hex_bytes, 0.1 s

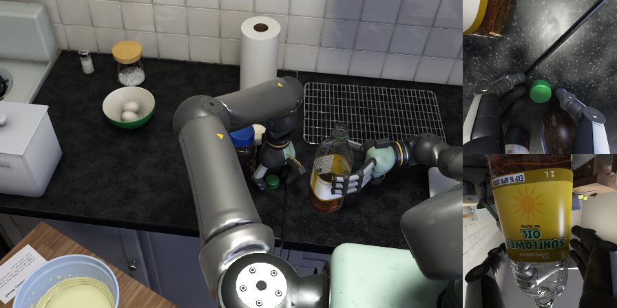R 241 942 788, -99 8 -15, 15 0 -99, 100, tips 0 -60 145, 23 59 147, 0 58 146, -23 58 147. L 113 1068 843, 0 100 0, -83 0 -56, 49, tips 0 35 145, 23 -32 147, 0 -32 147, -23 -32 147. Camera 1087, 0 75 66, 100 0 0

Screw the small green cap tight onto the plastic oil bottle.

8008008008008008004358008008008007E47FF8007E28008007E9800800800800800800800C738007D880180082C80180082C80180082C801
